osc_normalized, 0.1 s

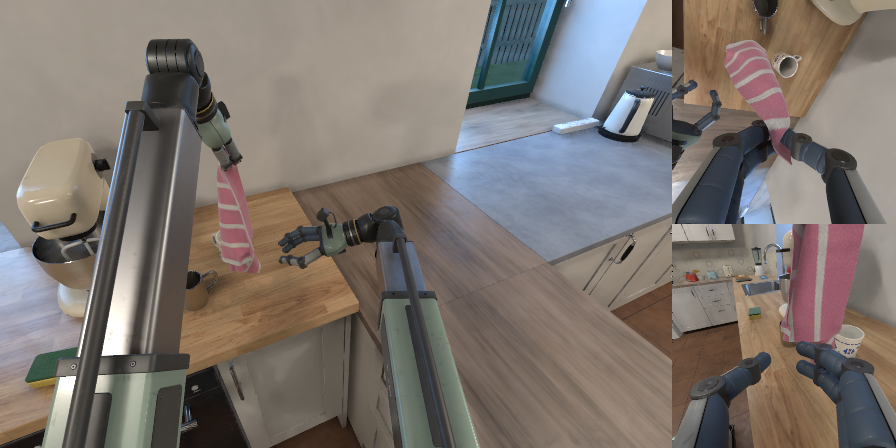R 622 -166 186, 33 89 -32, 94 -35 0, 27, tips 0 -23 145, 12 21 146, -12 21 146. L 713 -84 405, 47 -19 -86, 85 35 39, 0, tips 0 3 143, 12 -5 145, -12 -7 145. Camera 38 -35 745, 71 -31 -63, -40 -92 0

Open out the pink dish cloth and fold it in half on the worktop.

[0.037, 0.052, -0.010, -0.003, 0.004, 0.028, 0.57, 0.000, 0.000, 0.000, 0.000, 0.000, 0.000, 0.000, 0.000, 0.000, 0.000, 0.000, 0.000, 0.000, 0.000, 0.000, 1.00, 0.000, 0.000, 0.000, 0.000, 0.000, 0.000, 0.000, 0.000, 0.000]
